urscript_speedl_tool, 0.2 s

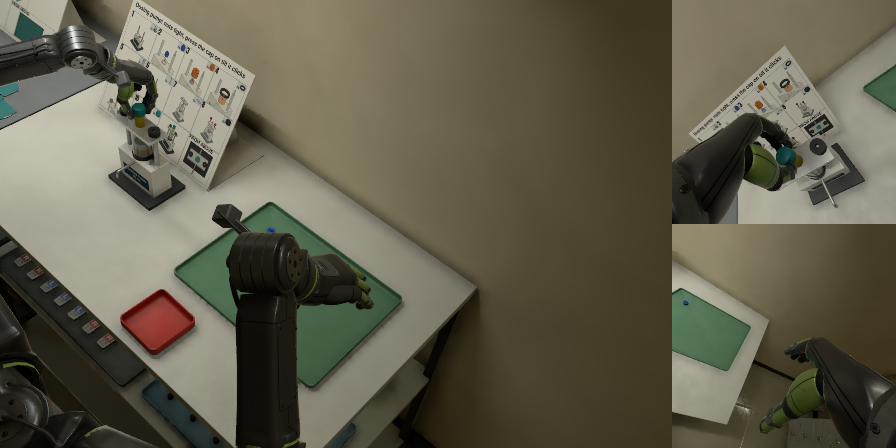R 60 789 558, 0 100 0, 76 0 65, 96, tips 15 -12 123, 21 106 124, 4 106 125, -13 107 122, -28 104 102. L -313 994 1197, 0 100 0, -65 0 -76, 20, tips 15 -27 124, 24 -62 125, 6 -62 125, -10 -40 64, -21 -39 57. Base. Camera 2017, 8 74 67, 99 -11 0

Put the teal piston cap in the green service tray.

speedl(in_tool([0.000, 0.000, 0.000, 0.00, 0.00, 0.00]), a=5) # right
rq_move(0) # right
set_thumb([0.000, 0.000, 0.000]) # right
set_index([0.000, 0.000, 0.000]) # right
set_middle([0.000, 0.000, 0.000]) # right
set_ring([0.000, 0.000, 0.000]) # right
set_little([0.000, 0.000, 0.000]) # right
speedl(in_tool([-0.001, 0.001, -0.003, 0.00, 0.00, 0.00]), a=5) # left
rq_move(241) # left
set_thumb([0.005, -0.025, -0.008]) # left
set_index([-0.006, 0.016, -0.008]) # left
set_middle([0.001, 0.011, -0.002]) # left
set_ring([0.000, 0.000, -0.012]) # left
set_little([0.003, 0.000, -0.012]) # left
set_base([0.000, 0.000, 0.00])
